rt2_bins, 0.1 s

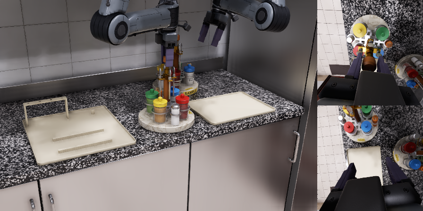R 269 -165 1147, -3 37 -93, 100 9 0, 80. L 212 61 1099, 0 1 -100, 99 -14 0, 41. Base. Camera -1056 720 1522, 83 -41 -39, -44 -90 1

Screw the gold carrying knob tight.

0 128 128 128 128 128 128 38 128 128 128 128 128 150 188 128 128 128
